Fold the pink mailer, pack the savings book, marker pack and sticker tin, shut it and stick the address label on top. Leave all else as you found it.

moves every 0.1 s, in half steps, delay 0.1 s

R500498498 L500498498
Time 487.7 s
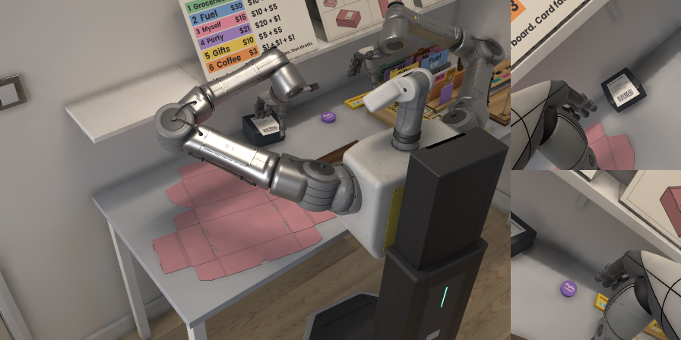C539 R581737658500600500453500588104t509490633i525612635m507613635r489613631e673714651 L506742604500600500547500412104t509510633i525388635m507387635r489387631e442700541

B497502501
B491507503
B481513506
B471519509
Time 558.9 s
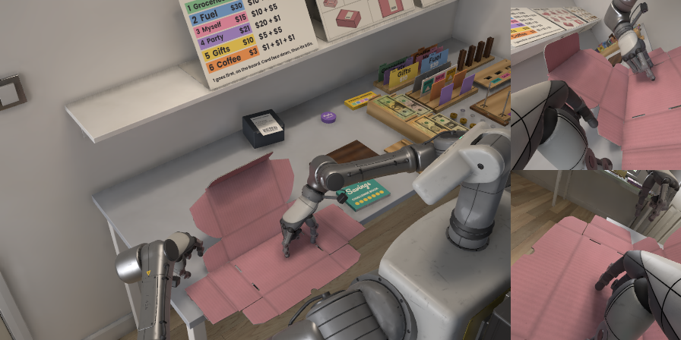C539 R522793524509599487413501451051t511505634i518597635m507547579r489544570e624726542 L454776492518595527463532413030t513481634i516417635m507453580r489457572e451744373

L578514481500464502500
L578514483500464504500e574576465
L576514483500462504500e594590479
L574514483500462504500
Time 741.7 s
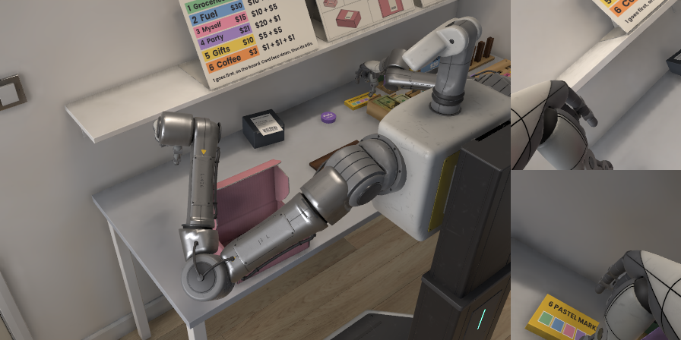C539 R594784718492599511454487588043t512510634i517592635m507547580r489543572e675730628 L437723548492597521535523409034t513484634i516415635m507453580r489457571e467737449

R496544504476500482500
R498536500483500486500
R500524500491500491500
R500520498494500495500
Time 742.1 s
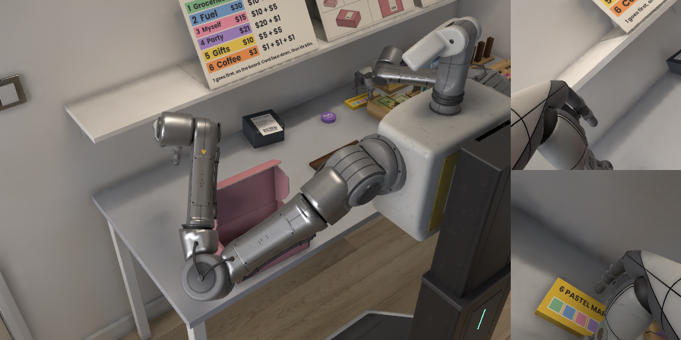C539 R594791718501600499453501588043t512510634i517592635m507547580r489543572e667728632 L437724548492597521535523409034t513484634i516415635m507453580r489457571e467737449

R500518498496502496500e479500506
R500512498
R502502500
R502502500498500500500
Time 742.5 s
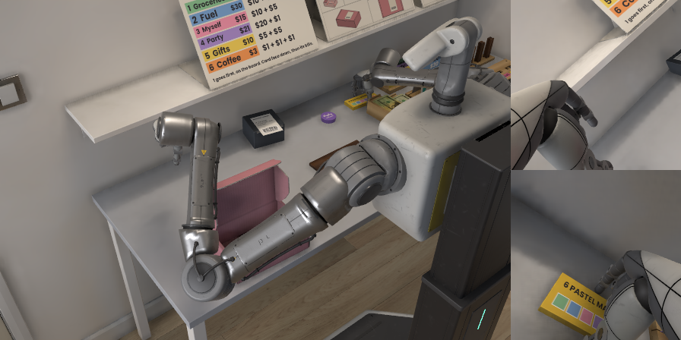C539 R594793718502600498454503589043t512510634i517591635m507547580r489543572e665728633 L437724548492597521535523409034t513484634i516415635m507453580r489457571e467737449

Ri499501500
Ri499502500
R502502498500500500500i499499500
Rt501504500i500495500
Rt501508500i500491500
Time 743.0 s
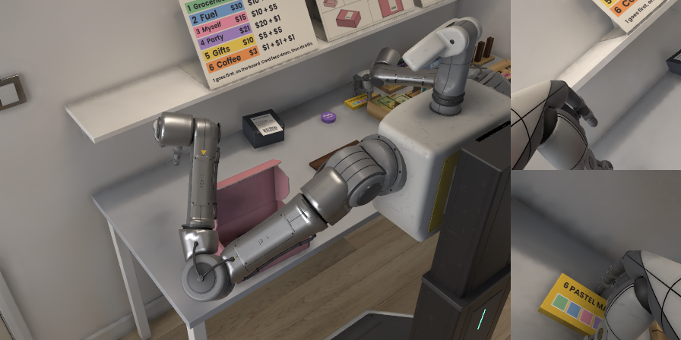C539 R593793718502600498453503588043t512510634i516590635m507547580r489543572e665728633 L437724548492597521535523409034t513484634i516415635m507453580r489457571e467737449

Rt501510500i500488500
Rt501509500i500488500
Rt499497500i500499500
Rt499503499i501493499m500500499r500500498
Rt500510499i502487498m500500496r500500497
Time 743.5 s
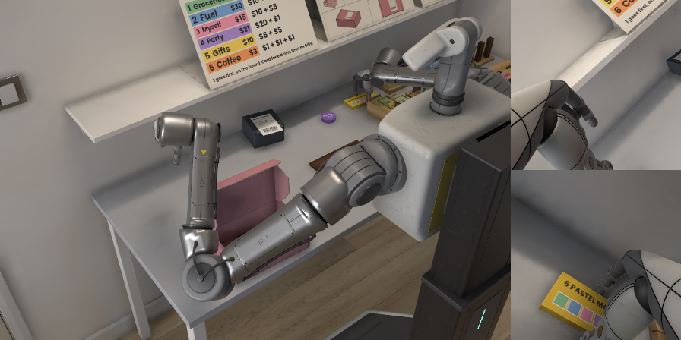C539 R594793718502600498453503588035t513515634i516584635m507547580r489544571e665728633 L437724548492597521535523409034t513484634i516415635m507453580r489457571e467737449

Rt500516498i502483497r500500497
Rt500515498m500500497r500500497
Rt501517497i502482497m500500497r500500497
Rt501517497i502482497m500500497r500500497
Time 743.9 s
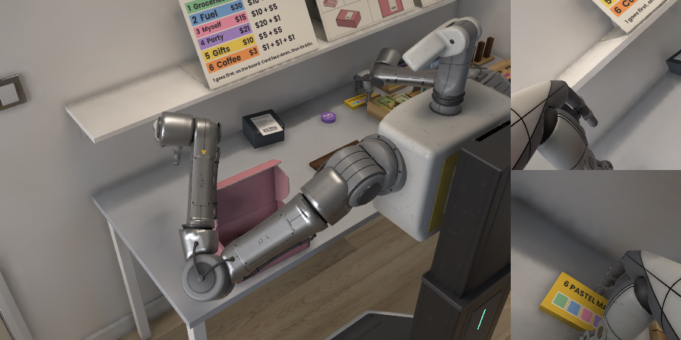C539 R594793718502600498453503588032t513517634i516583635m507547576r489544567e665728633 L437724548492597521535523409034t513484634i516415635m507453580r489457571e467737449

Rt501517497m500500497r500500497
R502498496500500500500t501517498m500500497r500501497
R502478496506500505500t501516498m500500497r500501497
R504454496513500511500t501517498m500500497r500501497
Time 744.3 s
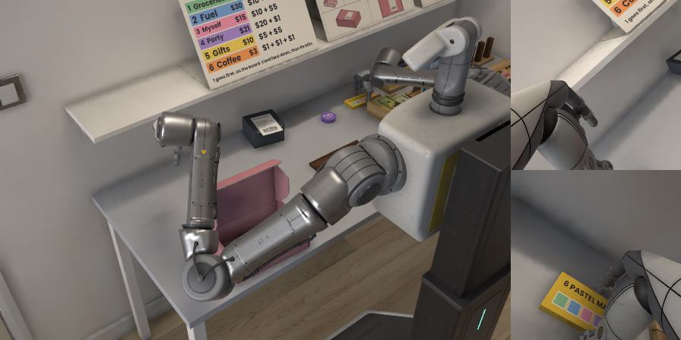C539 R594792718501600499453501589032t513517634i516582635m507548572r489544564e666728633 L437724548492597521535523409034t513484634i516415635m507453580r489457571e467737449

R507438495523500516500t501517497m500500497r500501497
R509438489526500520500t501518497m500501497
R509442485530500523500t501518497r500501499
R514444481530500523500t501518497r500501499
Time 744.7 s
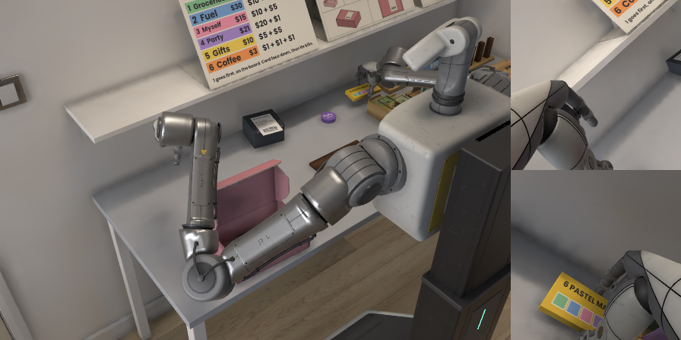C539 R595779717488598517455479587032t513517634i516582635m507548568r489545561e678730627 L437723548492597521535523409034t513484634i516415635m507453580r489457571e467737449

R521444470530498523500t501517497
R530438459530498523500t501517497
R539434447528500523500t501517497
R544432442522500518500t501518497
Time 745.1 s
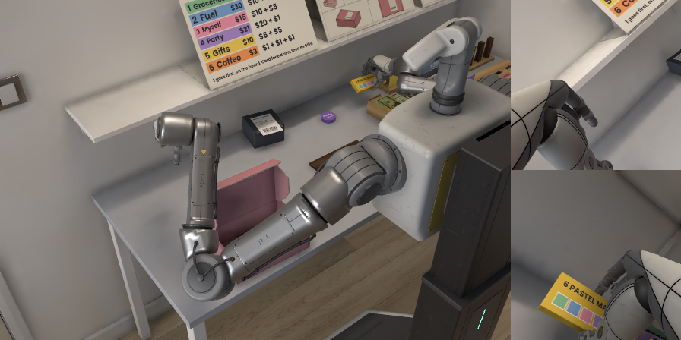C539 R600766710473589537460455580033t513517634i516582635m507549568r489546560e692737615 L437723548492597521535523409034t513484634i516415635m507453580r489457571e467737449

R546432438515500513500t501518497
R544434440509500507500t501518497
R530456461t501517497
R511482485502500502500t501517497
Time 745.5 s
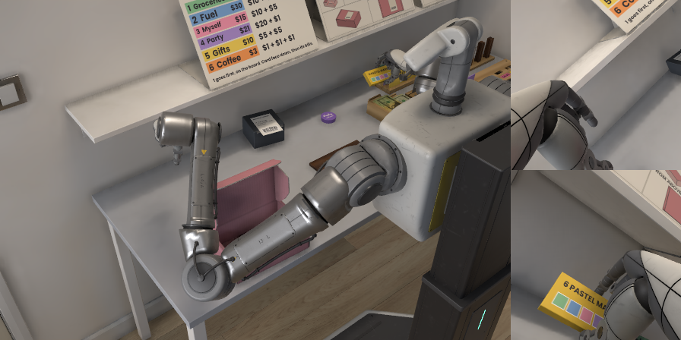C539 R608753699468584544463446576033t513517634i516582635m507548568r489546560e703735606 L438723548492597521535523409034t513484634i516415635m507453580r489457571e467737449

Rt501518497e502494502
Rt501518497
Rt501518497
Rt501517497
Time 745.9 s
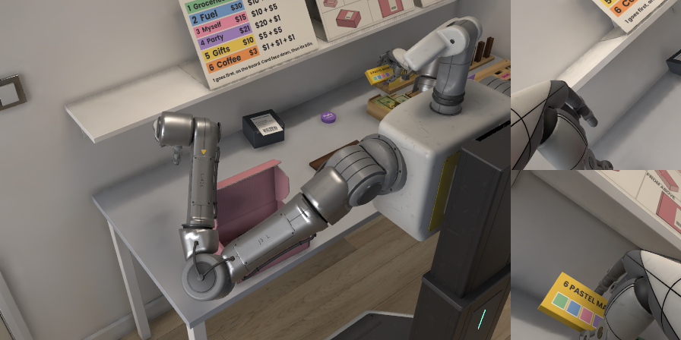C539 R608754699468584544463446576032t513517634i516582635m507548568r489546560e704735606 L437724548492597521535523409034t513484634i516415635m507453580r489457571e467737449

Rt501517497 B494502500
Rt501518497 B484505500
Rt501518497 B473509500
Rt501518497 B463513500
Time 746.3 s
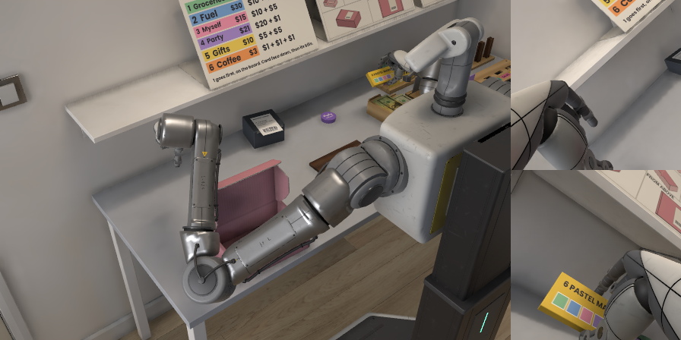C539 R610754692468584544463446576032t513517634i516582635m507548568r489546560e706734599 L440724541492597521535523409034t513484634i516415635m507453580r489457571e469736443

Rt501517497 B453516501
Rt501517497 B445518501
Rt501518497 B440520500
Rt502518497 B437522500
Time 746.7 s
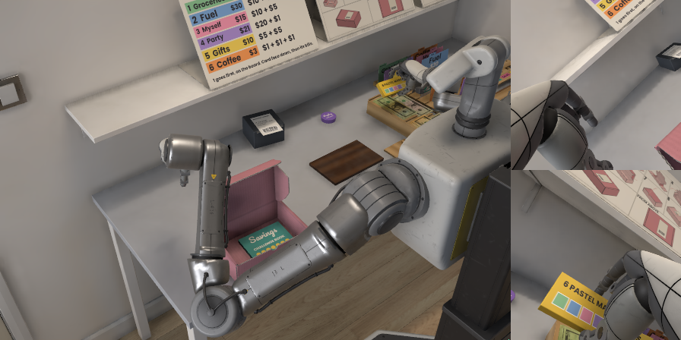C539 R616754671468584544463446576033t513517634i516582635m507548568r489546560e713734577 L446723520492597521535523409034t513484634i516415635m507453580r489457571e476736421

Rt502518497 B436522500
Rt502517497 B437521501
Rt502517497 B440520501
Rt502518498 B446518500
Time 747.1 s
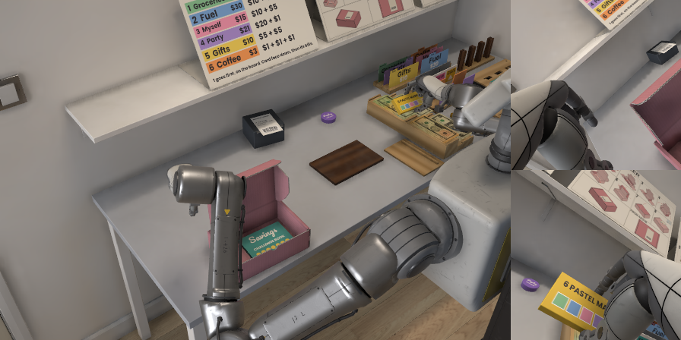C539 R624753644468584544463446575033t513517634i516582635m507548568r489546560e721735551 L454723492492597521535523409034t513484634i516415635m507453580r489457571e484737394

Rt502518498 B453516500
Rt502518498 B462513500
Rt502518497 B472510500
Rt502518497 B484505500
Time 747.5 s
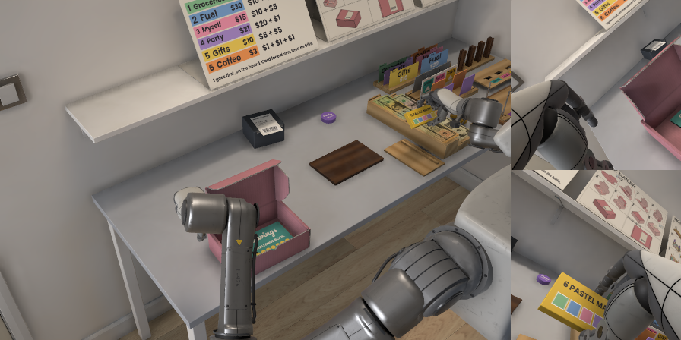C539 R629753627468584544463446575033t513517634i516582635m507548568r489546560e726735535 L460723476492597522535523409034t513484634i516415635m507453580r489457571e489737378

Rt502518497 B494504500
Rt502518497 B499510499
Rt502518497 B500523497
Rt502518497 B499537495
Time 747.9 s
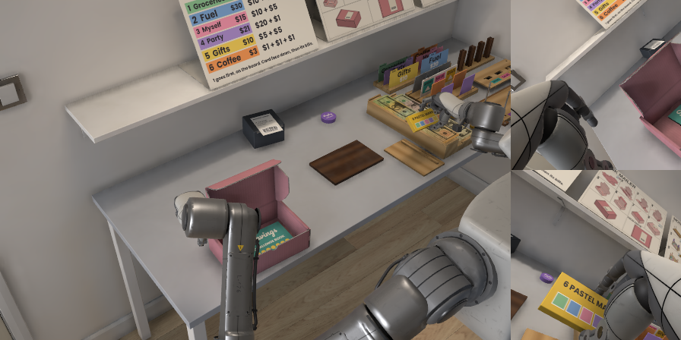C539 R627755624468584544463446576032t513517634i516582635m507548568r489546560e723735530 L456723473491597521535523409034t513484634i516415635m507453580r489457571e486737374

Rt502518497 B499549493
Rt502518497 B499557492
Rt502518497 B499562491
B498564491
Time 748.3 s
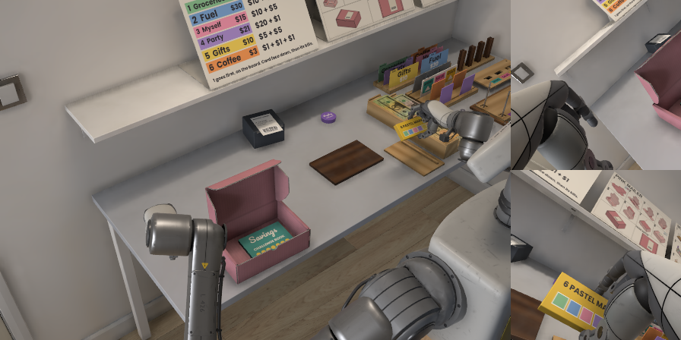C539 R613753610469584545465446576032t513517634i516582635m507548568r489546560e708735514 L440724462492597522533523408034t513484634i516415635m507453580r489457571e467737363

B499563491
B499557492
B499549493
B499538495
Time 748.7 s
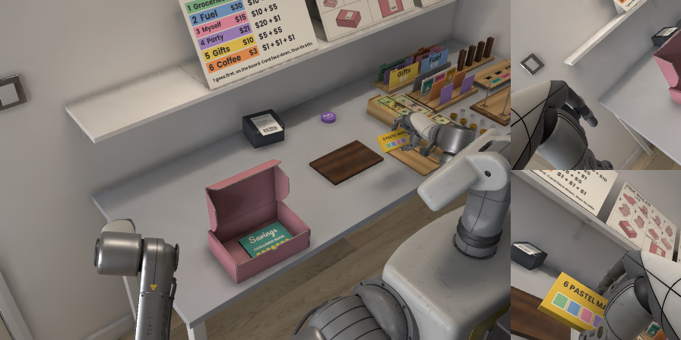C539 R597753594470584546467446577032t513517634i516582635m507548568r489546560e691735497 L419724451493597522530523408034t513484634i516415635m507453580r489457571e446737352

B499525496
hold
hold
hold
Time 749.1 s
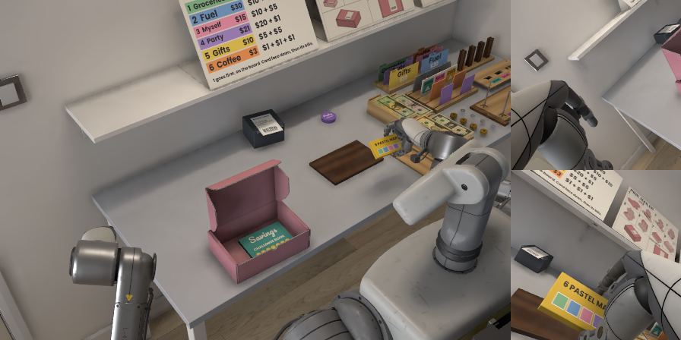C539 R595754592470584546467446577032t513517634i516582635m507548568r489546560e686735493 L417724450493597522530523407034t513484634i516415635m507453580r489457571e441736350

hold
hold
hold
hold
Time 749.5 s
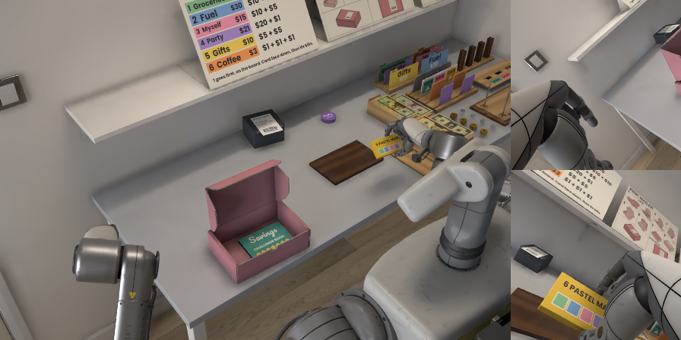C539 R595754592470584546467446577032t513517634i516582635m507548568r489546560e686735493 L417724450493597522530523407034t513484634i516415635m507453580r489457571e441737350

hold
R475512468493498493500
R448524433483496486500
R433530418479496484500
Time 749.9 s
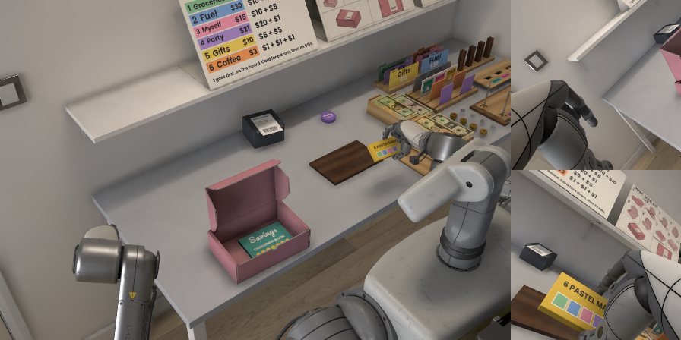C539 R590757585474587541464452580032t513517634i516582635m507548568r489546560e685734495 L417723450493597522530523407034t513484634i516415635m507453580r489457571e441737350

R433530418479494484500
R435530420479494484500e467498535
R435530420479494484500
R433524421481496486500
